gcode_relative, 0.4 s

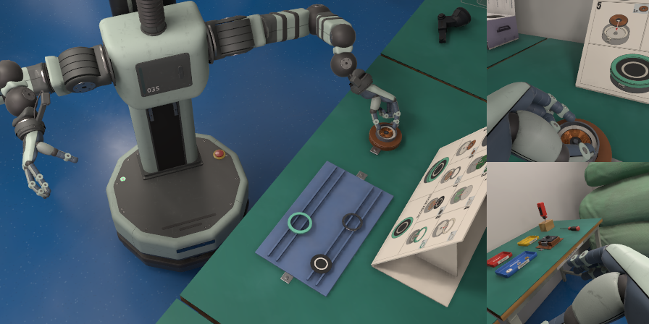R 436 -302 1000, 63 63 -45, 72 -69 5, 81, tips 13 -10 103, 18 89 104, 3 90 105, -11 90 102. L 410 536 833, 75 -13 -65, -15 -99 2, 19, tips 12 -17 105, 13 -61 106, 6 -37 62, -8 -34 55. Base. Camera 1316 -151 2089, -58 18 -80, 31 95 -1

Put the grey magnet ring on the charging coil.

T2 G91 G1 X0.9 Y0.2 Z2.6 A0.0 B0.0 C0.0 S21.9
